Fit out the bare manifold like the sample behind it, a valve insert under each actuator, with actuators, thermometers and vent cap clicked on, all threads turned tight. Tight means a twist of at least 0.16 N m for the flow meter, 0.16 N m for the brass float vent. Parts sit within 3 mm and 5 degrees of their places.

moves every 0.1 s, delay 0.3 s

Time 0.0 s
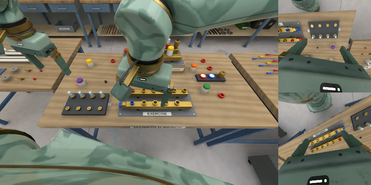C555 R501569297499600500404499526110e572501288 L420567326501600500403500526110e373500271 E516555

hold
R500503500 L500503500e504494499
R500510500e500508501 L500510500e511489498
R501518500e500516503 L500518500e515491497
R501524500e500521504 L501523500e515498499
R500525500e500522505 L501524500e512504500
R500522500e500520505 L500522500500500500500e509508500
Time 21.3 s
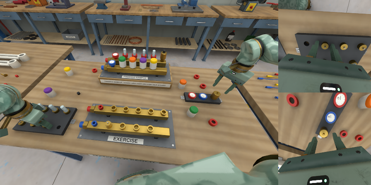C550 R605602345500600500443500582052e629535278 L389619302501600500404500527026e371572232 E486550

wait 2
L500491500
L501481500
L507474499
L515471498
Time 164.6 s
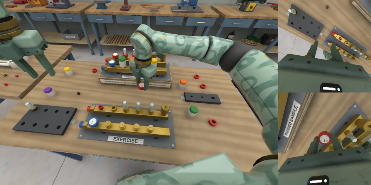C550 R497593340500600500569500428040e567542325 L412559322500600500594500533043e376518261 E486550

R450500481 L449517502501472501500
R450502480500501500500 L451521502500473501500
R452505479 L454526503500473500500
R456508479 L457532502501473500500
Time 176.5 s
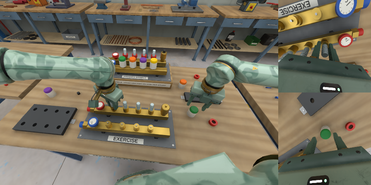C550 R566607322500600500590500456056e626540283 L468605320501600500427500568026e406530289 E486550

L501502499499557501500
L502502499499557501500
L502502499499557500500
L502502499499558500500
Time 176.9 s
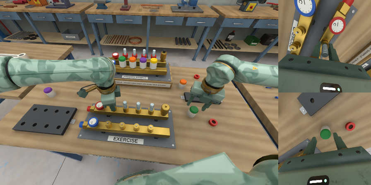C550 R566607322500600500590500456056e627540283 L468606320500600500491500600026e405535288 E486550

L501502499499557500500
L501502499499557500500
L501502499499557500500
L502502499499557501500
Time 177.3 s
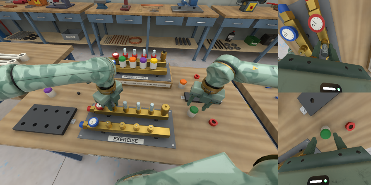C550 R566607322500600500590500456056e627540283 L468606320500600501567500574026e404541288 E486550

L502502499499557501500
L502502499499557501500
L502502499499557501500
L502502500499554501500
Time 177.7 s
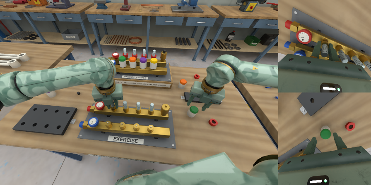C550 R566607322500600500590500456056e627540283 L468606320500600501600500491026e404549287 E486550

L502502500499535501500
hold
L502501499500503500500
hold
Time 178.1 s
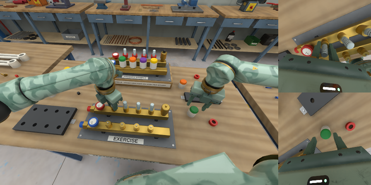C550 R566607322500600500590500456056e627540284 L468606320500600500570500429026e404554286 E486550

hold
L502502499500500500513
hold
hold
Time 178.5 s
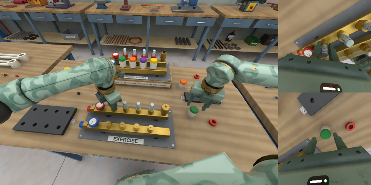C550 R566607322500600500590500456056e627540283 L468606320500600500569500427026e404554286 E486550

L500499500
L500499500500496500500
L500498500500477500500
L500497501501456500500
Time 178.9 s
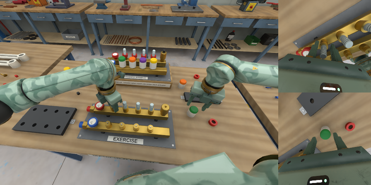C550 R566607322500600500590500456056e626540283 L468606319500600500569500427039e404554286 E486550

L500497500501446499500
L500498500501443499500e499488501
L499499499500443499500
L500500499500443499500
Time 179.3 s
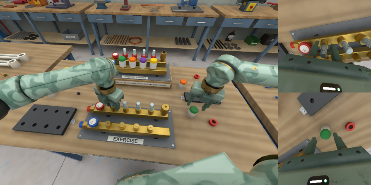C550 R566607322500600500590500456056e626540283 L468606320500600500596500472039e404549287 E486550

L500500500501443500500
L500500500501444500500
L499500499501443500500
L499499499500443499500
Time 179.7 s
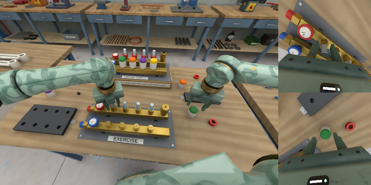C550 R566607322500600500590500456056e626541284 L468606320500600500585500553039e404544287 E486550

L500499499500443499500
L500499500501444500500
L500500500501444500500
L500500499501443499500
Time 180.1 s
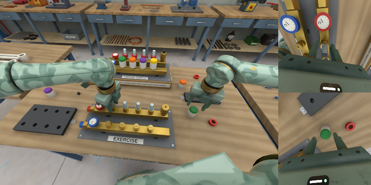C550 R566607322500600500590500456056e626541284 L468606320500600500517500598039e404537288 E486550

L499499499501443499500
L499499500500443499500
L500499500500443499500
L500499500501443500500
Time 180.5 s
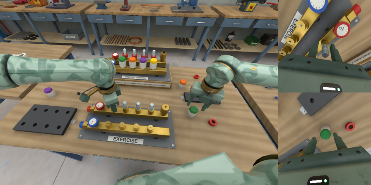C550 R566607322500600500590500456056e626541284 L468606320500600501439499579039e406530289 E486550

L500499499501444500500
L500500499501444499500
L500500499501443499500
L500499500500447500478
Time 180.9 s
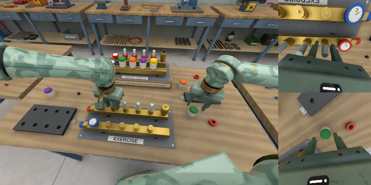C550 R566607322500600500590500456056e626541284 L468606320500600500400500507039e408523289 E486550

L500499500500466500500
hold
hold
L500500499500505500500
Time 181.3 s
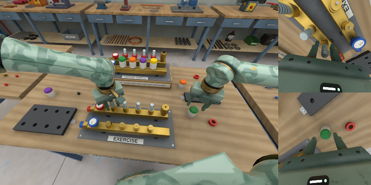C550 R566607322500600500590500456056e626541284 L468606320500600500419500441026e412517289 E486550

L500500499500525500500
L500500499500547500500
L500500499499558500500
L500500499499560500500
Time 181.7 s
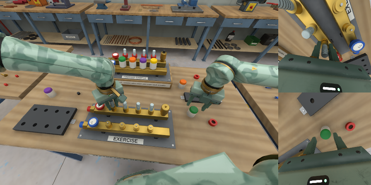C550 R566607322500600500590500456056e626541283 L468606320500600500412500452026e411518289 E486550

L500500499499561501500
L501500499499561501500
L501500499499561501500
L501500499499560501500
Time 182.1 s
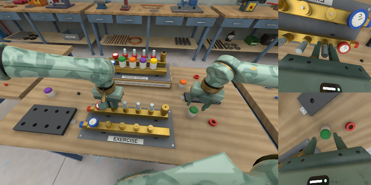C550 R566607322500600500590500456056e626541283 L468606320501600501407500537026e407526289 E486550

L501500499499560501500
L501500499499561501500
L501500499499561501500
L501500499499561501500
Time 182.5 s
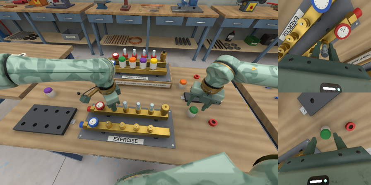C550 R566607322500600500590500456056e626541283 L468606320500600500470500595026e405534288 E486550

L501500499499561500500
L501500499499560500500
L501500499499560501500
L502500499499561501500
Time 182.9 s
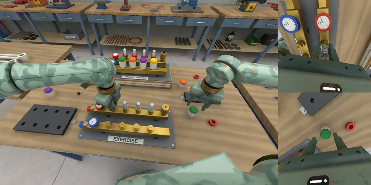C550 R566607322500600500590500456056e626541283 L468606320500600501556499583026e404541288 E486550

L502499500499561501500
L502499500499560501500
L502499500499561501500
L502499500499561501500
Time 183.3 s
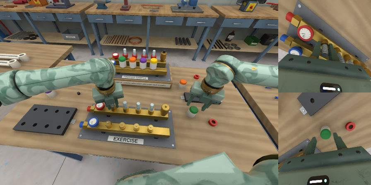C550 R566607322500600500590500456056e627541284 L468606320501600501600499509026e403548287 E486550

L502499500500561501500e504518498
L502499500500556501500
L502499500500536501500
L502499500500514500500
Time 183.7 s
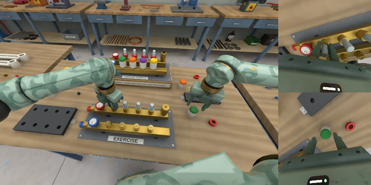C550 R566607322500600500590500456056e627541284 L468606320500600500570500428026e404554286 E486550

hold
hold
L502499500501499500513
hold
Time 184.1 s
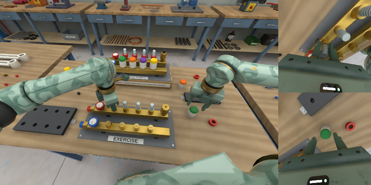C550 R566607322500600500590500456056e627541284 L468606320500600500543500410026e405557285 E486550

L502500499500500500500
hold
L500500499500496500500
L500499500500475499500
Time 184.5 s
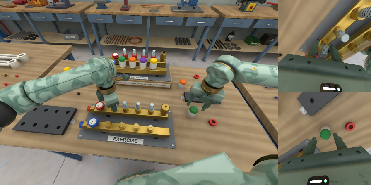C550 R566607322500600500590500456056e626541283 L468606320500600500543500410039e405557285 E486550

L500499500501453499500
L499499500501442500500
L499500499501439500500
L500500499501439499500
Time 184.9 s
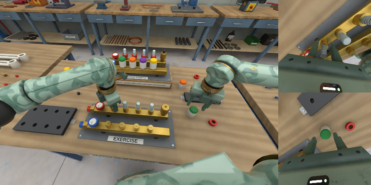C550 R566607322500600500590500456056e626541283 L468606320500600500564500423039e405556286 E486550

L500499500501440499500
L499499500501440499500e500487502
L500499499500440499500
L500499499500439499500
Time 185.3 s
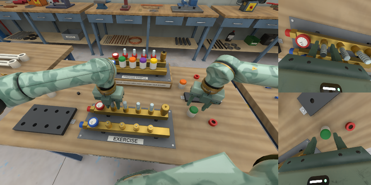C550 R566607322500600500590500456056e626541284 L468606320500600501599500512039e404547287 E486550

L500500500501439500500
L499500500501440500500
L499499499501440499500
L500499499501440499500
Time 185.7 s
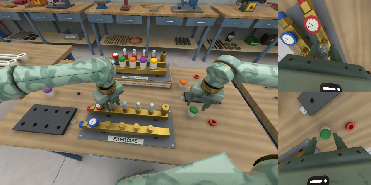C550 R566607322500600500590500456056e626541283 L468606320500600500553500585039e404540288 E486550

L500499499500440499500
L500500500500440499500
L500500500501439500500
L499499499501439500500
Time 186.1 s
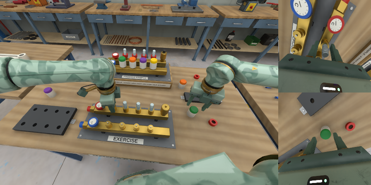C550 R566607322500600500590500456056e626541283 L468606320500600500468500595039e405533288 E486550

L499499499501440499500
L500499500500440499500
L500499500500440499500
L500499499501440500500
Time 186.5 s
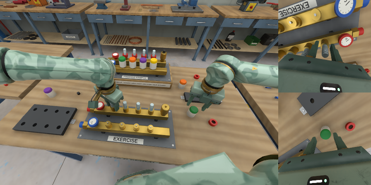C550 R566607322500600500590500456056e626541284 L468606320500600501406500535039e407526289 E486550

L500500499501444500478
L499500499500464500500
L499500500500486500500
hold
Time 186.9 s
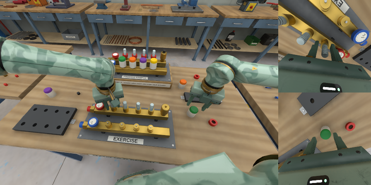C550 R566607322500600500590500456056e626541284 L468606320500600500413500451039e411518289 E486550

hold
L500499499
L500499499500505500500
L500499499500525500500
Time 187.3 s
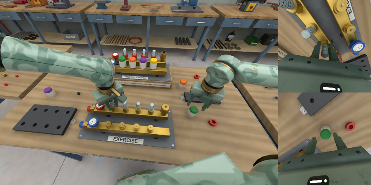C550 R566607322500600500590500456056e626541283 L468606320500600500420500440026e412517289 E486550

L500499499499547500500
L500499499499559500500
L500499499499560500500
L500499499499561501500
